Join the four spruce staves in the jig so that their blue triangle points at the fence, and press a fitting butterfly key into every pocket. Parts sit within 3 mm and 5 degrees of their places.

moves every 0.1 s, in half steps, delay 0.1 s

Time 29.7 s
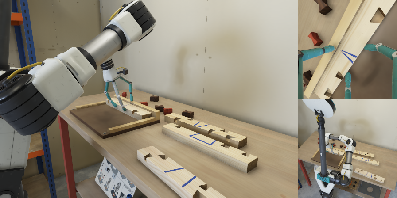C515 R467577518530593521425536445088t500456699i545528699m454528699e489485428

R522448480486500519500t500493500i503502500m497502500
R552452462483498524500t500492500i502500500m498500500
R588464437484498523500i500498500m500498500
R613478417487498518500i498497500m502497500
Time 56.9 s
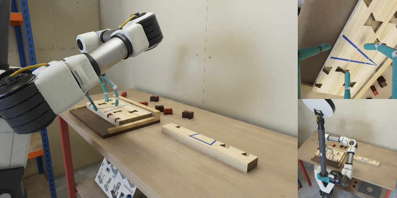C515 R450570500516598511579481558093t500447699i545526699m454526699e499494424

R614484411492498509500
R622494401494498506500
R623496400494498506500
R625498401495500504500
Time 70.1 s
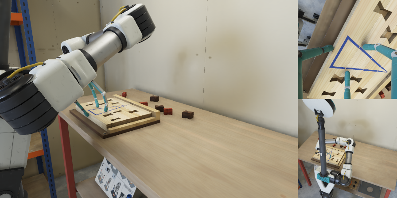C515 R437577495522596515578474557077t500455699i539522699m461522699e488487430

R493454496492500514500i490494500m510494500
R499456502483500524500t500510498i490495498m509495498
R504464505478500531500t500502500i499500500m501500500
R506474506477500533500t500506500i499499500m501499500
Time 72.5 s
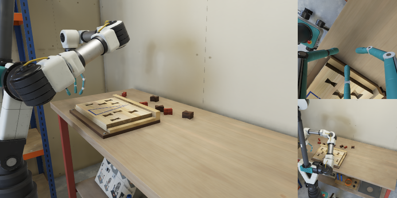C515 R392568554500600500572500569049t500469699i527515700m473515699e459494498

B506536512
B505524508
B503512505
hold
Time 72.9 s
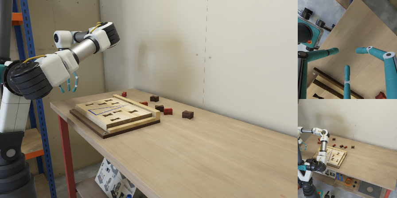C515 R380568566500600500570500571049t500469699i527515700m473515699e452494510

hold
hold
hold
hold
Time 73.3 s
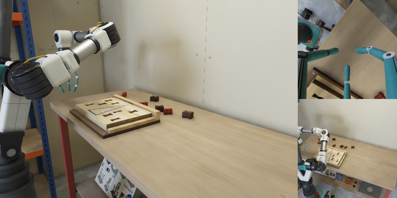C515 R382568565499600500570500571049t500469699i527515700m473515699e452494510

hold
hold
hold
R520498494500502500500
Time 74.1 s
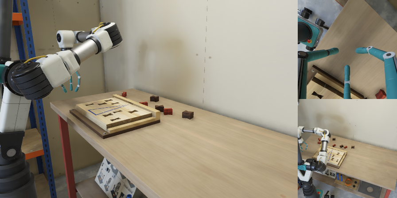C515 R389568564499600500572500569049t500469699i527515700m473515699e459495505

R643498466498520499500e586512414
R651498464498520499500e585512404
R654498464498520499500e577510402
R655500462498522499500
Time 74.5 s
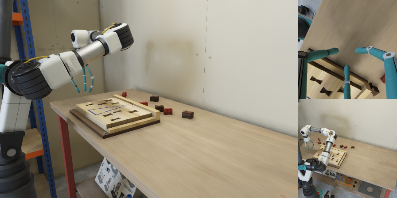C515 R412568559499600500579501561049t500469699i527515700m473515699e473497490

R657498463499522497500
R657498463499522497500
R656498465499520497500
R654498464500520500500
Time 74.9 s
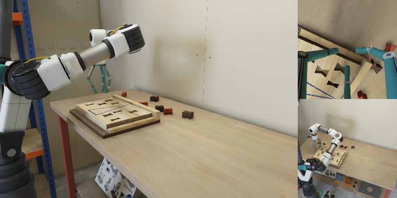C515 R438568554500600500586500551049t500469699i527515700m473515699e483500474

R654498464500520500500e536518414
R655498462498522499500
R654498464499522497500
R643502466499520497500
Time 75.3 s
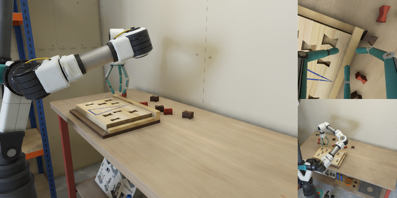C515 R463568548499600500591501541049t500469699i527515700m473515699e488503461

R627508470499518497500
R599520477499514497500
R572530483499510497500
R541534490
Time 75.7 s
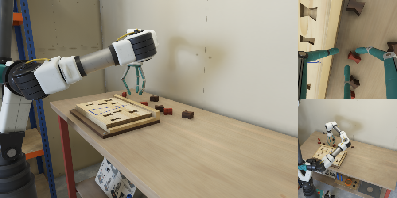C515 R483570544499600500595501532049t500469699i527515700m473515699e491506455

R518532494
R504520498
R498510499500500500500
hold
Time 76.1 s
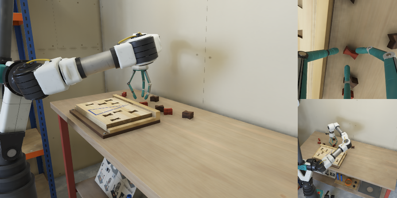C515 R487575543500600500595500530049t500469699i527515700m473515699e491508454

hold
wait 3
R494496501
hold
hold
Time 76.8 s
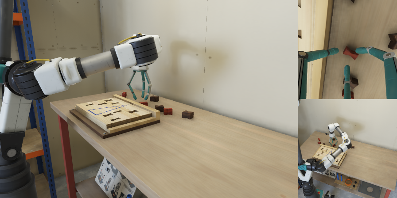C515 R487575543500600500595500530049t500469699i527515700m473515699e492508454

hold
hold
R497512501t500505500i495497499m504498500
R498526499
R498538499t500505500e504514498
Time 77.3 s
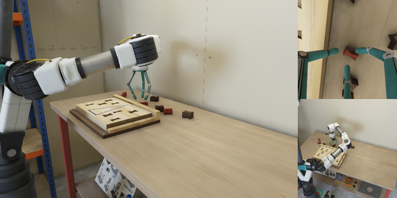C515 R487577543500600500595500530042t500473699i523513699m475514699e492509454

R498538499t500505500i496498500m504498500
R496532500t500505500
R496522500t500505500i497498500m504498500
R497512501t500505500i496498500m503498500
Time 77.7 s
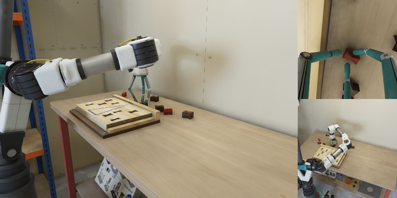C515 R487583543500600500595500530032t500478699i519511699m479512699e492511454

Rt500505500m503498500
Rt500505500i497498500m503498500
Rt500505500i497498500m503498500
Rt500504500i497498500m503498500
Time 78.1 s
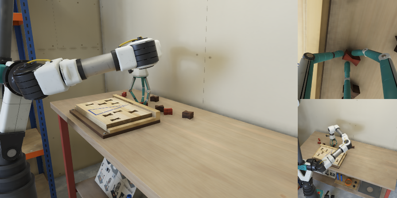C515 R487584543500600500595500530022t500485699i515509699m483509699e492511454

Rt500504500i497498500m503498500
Rt500505500i497498500m503499500
Ri497498500m503499500
Rt500505500i496498500m503498500
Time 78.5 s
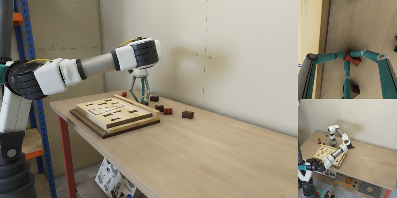C515 R487584543500600500595500530014t500490700i512507699m486508699e492511454

R498486499t500501500i498499500m501499500
R498466499t500505498i493496498m507496498
R492438497t500509496i488493495m512493495
R480412495501496498500t500511496i486492494m514492495
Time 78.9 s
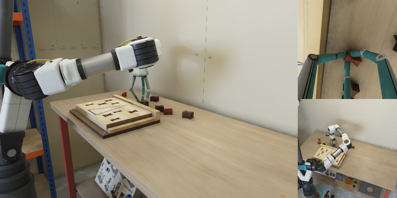C515 R487580543500600500595500530012t500491699i511507700m487507699e492510454

R454408483501490498500t500509496m513493495
R418418468500480500500m513493495
R387444454500474500500e496474472
R368468447500468500500e498482473
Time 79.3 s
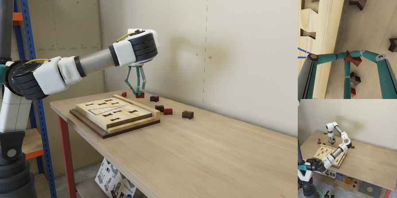C515 R477567539500600501592500538011t500492698i511506699m487507699e491504451

R365486445500468500500e499486476
R372498449499468502500e499494486
R391506456497474501500e501500491
R413516465497478501500e501502498
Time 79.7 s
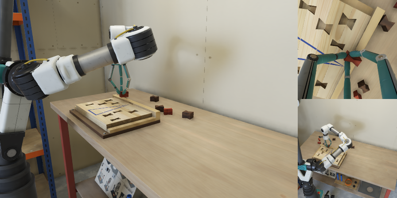C515 R457566530501600501584499554011t500492698i511506699m487507699e490502448

R439522477499486502500
R463526487499492502500
R483522494
R492514497
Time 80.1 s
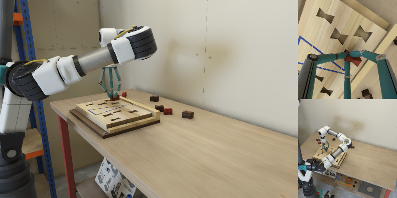C515 R450570527500600500581500559011t500492698i511506699m487507699e491502449

hold
hold
hold
R498500492505498491500t500508498m514493495
R498502487510498487500
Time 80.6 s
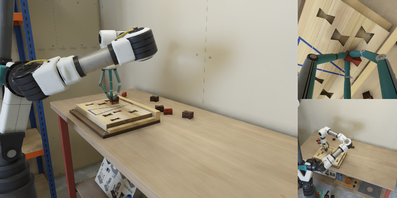C515 R450571527500600500581500559011t500492698i511506699m487507699e491503448

R498504487511498486500
R498504492
R499506497
R497506501
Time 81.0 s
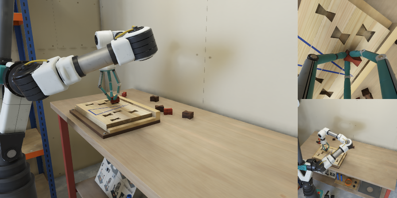C515 R450572526506600505580492559011t500492699i511506699m487507699e491502446

R497510501
R496512500
hold
hold
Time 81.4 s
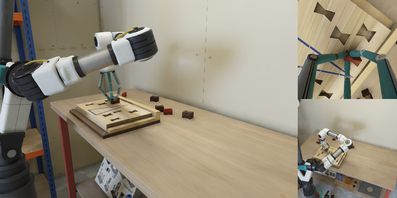C515 R450573525507600505580491559011t500491699i511506699m487507699e491503446

hold
hold
R499492502
R497484501499500502500
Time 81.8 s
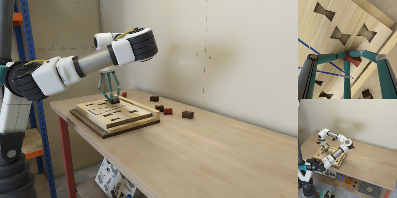C515 R450574525507600505580491559011t500491699i511506699m487507699e491503446

R494478506494500510500i486494494m514495495
R489480510489502517500
R489486510489502517500
hold
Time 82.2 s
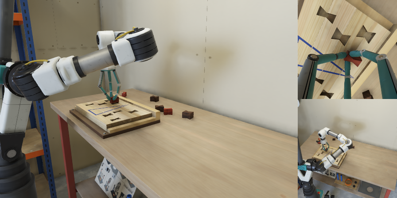C515 R449571526500600501581499559011t500492699i511506699m488508699e491504448

hold
hold
R497498501m514493494
hold
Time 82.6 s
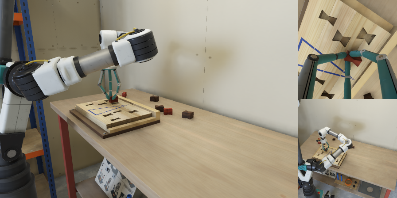C515 R449571526498600500581502559011t500492699i511506699m488508699e491504448

R501498498502502497500
R506500494503504492500
R507502493502504489500
R506504494
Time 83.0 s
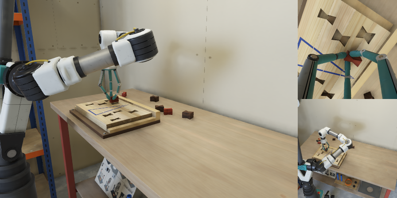C515 R450571526501600501582499558011t500492699i511506699m488508699e491504448

R502504497
R498504499
R498508499
R497512501
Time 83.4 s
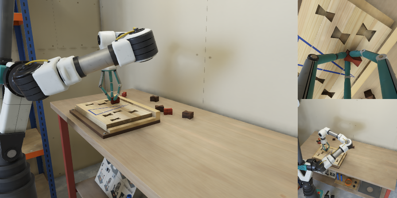C515 R450572525503600501582497557011t500492699i511506699m488508699e491504447

R497512501
Re500500496
hold
Ri485495495m513494495
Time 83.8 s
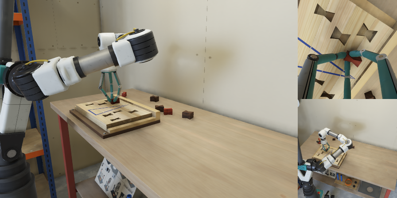C515 R450574525503600501582497557011t500491699i511506699m488507698e491504447

hold
hold
R497506501
R497514501
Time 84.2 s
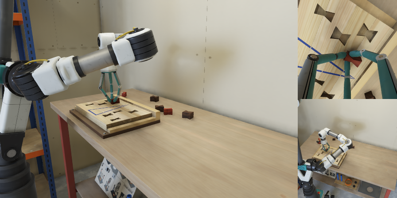C515 R450574525503600501582497557011t500491699i511506699m487507698e491504447

R497518501
R499518502
hold
Rt500510496i486497495m513495496
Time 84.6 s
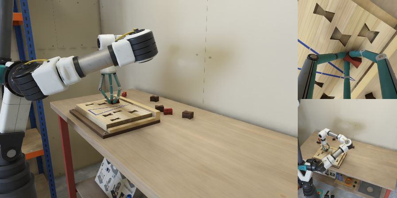C515 R450576525503600501582497557011t500491699i511505698m487506698e491505448

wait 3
R502502501t500507498i490497497m510497497
R502498501t500502499i497499499m504499499
R502492501t500499500i501500500m499500500
R499486502t500499500i501501500m499501500
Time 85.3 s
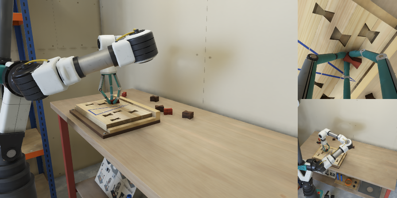C515 R450576525503600501582497557012t500489699i512505698m487506698e491505447

R497472501t500499500i501502500m498502500
R499456502t500499499i501502500m498502500
R511444509499500502500t500494499i505503500m495503500
R523442516499500506500t500487500i510506501m490507501
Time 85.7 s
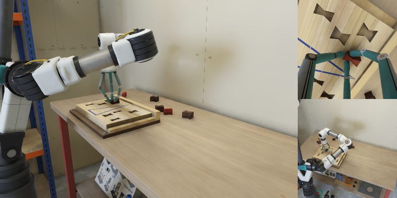C515 R451572526503600501582497557017t500487699i513507698m484508698e491503447

R523456516m492506501
Ri505504501m496504501
Rt500498500m500500501
hold
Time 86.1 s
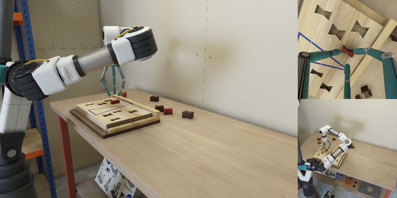C515 R454565528500600500582500557040t500474699i522513699m476514699e491502447

hold
hold
Rt500505500i496498500m505497500
hold
Ri496498500m505497500
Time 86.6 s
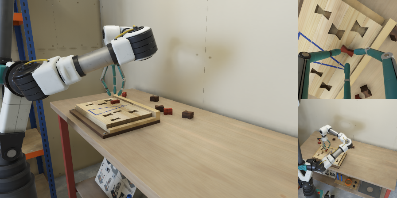C515 R454565528500600500582500557032t500478699i520511699m481511700e491502447

Rt500505500i496498500m505497500
Ri496498500m505497500
Rt500505500i496498500m505497500
Rt500505500i496497500m505497500
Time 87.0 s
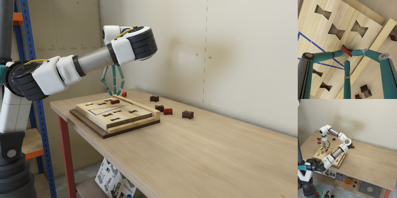C515 R454565528500600500582500557021t500483699i515509699m486507700e491502447

Ri496497500m505497500
Rt500505500i496497500m505497500
Rt500505500i496498500m505497500
Ri496498500m505497500
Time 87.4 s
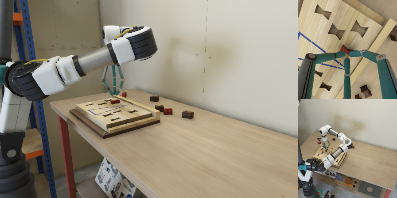C515 R454565528500600500582500557008t500489699i510506699m492504700e491502447

Rt500505500i496498500m505497500
Rt500505500i496498500
Rt500505500i496498500
Rt500505500i496497500m502499499
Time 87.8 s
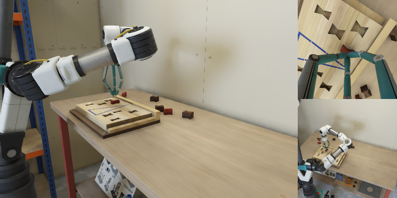C515 R454565528500600500582500557000t500494700i506504700m495503701e491502447

Rt500502499i498499499m504498498
Rt500506497i494496497m508495496
R497502501t500506498i493496497
R497508501t500506498
R497516501
R497520501e502506497
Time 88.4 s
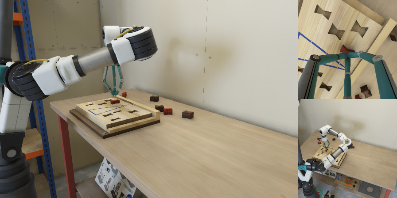C515 R454566528500600500582500557000t500495700i506503700m496503700e491503448

R497522501
R497522501
R497522498t500505498
R498522499m507496497
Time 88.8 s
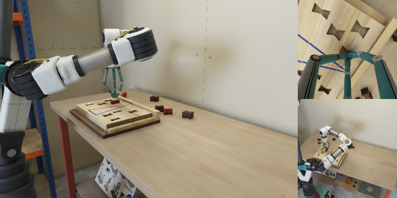C515 R454570528500600500582500557000t500495700i506503700m496503700e491504447

R498518499
R497516501
R497512501t500504498
R497512501t500506498i492495497m509494497
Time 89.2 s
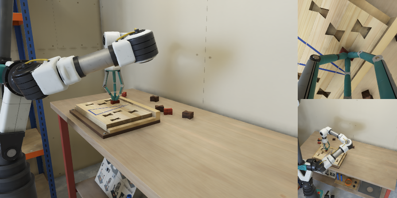C515 R454572528500600501582500557000t500495699i506503699m496503699e491505447

R497512501t500510496i487493494m514491494
Rt500513496i485492494m516490494
hold
Rm516490494
R497512501
R497510501t500511496i486492494m515490494
R497502501t500502498i495497497m506495497
R497490501t500486500i510506500m489505500
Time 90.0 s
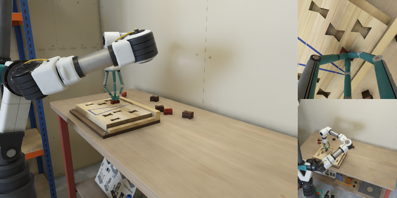C515 R454572528500600501582500557000t500496699i505503699m496503699e491505447

R497476501t500476500i521512500m478512500
R497464505t500476501i521512501m477513501
R494466536500506500500i514508501
R494478574500512500500
